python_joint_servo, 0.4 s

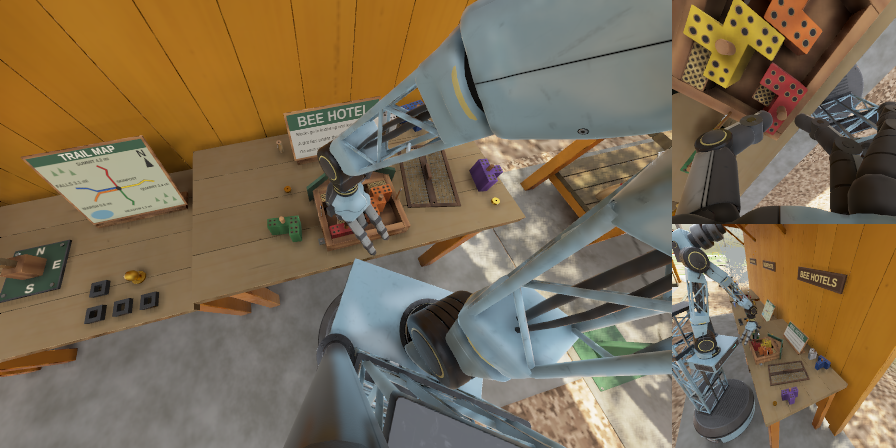R joints -44 6 10 140 -6 38 172, 289 292 132, 0 -8 -100, -39 -92 7, 30, tips 0 -28 176, 30 121 160, 0 25 178, -30 121 160. Torso joints 452. Base. Camera -4 224 760, 39 14 -91, 34 -94 0
arm.servo_j([-0.775, 0.102, 0.169, 2.441, -0.098, 0.665, 2.997])
arm.gripper.move(0.030)
arm.move_thumb(0.000, -0.028, 0.176)
arm.move_index(0.030, 0.121, 0.160)
arm.move_middle(0.000, 0.025, 0.178)
arm.move_ring(-0.030, 0.121, 0.160)
torso.move(0.452)
base.move(0.000, 0.000, 0.000)

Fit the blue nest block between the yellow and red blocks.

arm.servo_j([-0.698, 0.100, 0.131, 2.359, -0.097, 0.744, 2.774])
arm.move_index(0.030, 0.123, 0.157)
arm.move_middle(0.000, 0.025, 0.177)
arm.move_ring(-0.030, 0.125, 0.157)
